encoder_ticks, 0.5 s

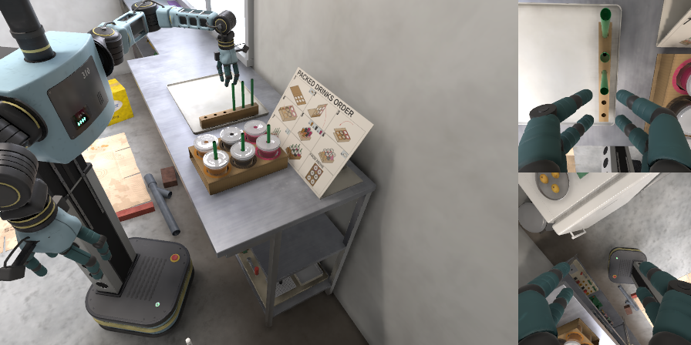R joints 130 102 -103 125 -80 116 22, 308 -412 1188, 0 0 -100, -100 -9 0, 84, tips 18 -50 132, 19 50 131, -19 50 131, -19 -50 131. L joints 79 92 -77 103 -89 91 -43, 394 479 1086, 0 0 -100, 58 -82 0, 28, tips 18 21 131, 19 -22 131, -19 -22 131, -19 22 131. Torso joints 807. Base. Camera 673 -648 1698, -9 71 -70, 99 14 1
3523,3207,881,3474,1136,3366,2293,84,18,-50,132,19,50,131,-19,50,131,-19,-50,131,2948,3096,1167,3224,1031,3088,1555,28,18,21,131,19,-22,131,-19,-22,131,-19,22,131,807,0,0,2048

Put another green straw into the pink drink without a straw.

3523,3207,881,3475,1136,3366,2293,84,18,-50,132,19,50,131,-19,50,132,-19,-50,131,2914,3093,1142,3221,1019,3032,1549,11,18,12,131,19,-13,131,-19,-13,131,-19,13,131,807,0,0,2048
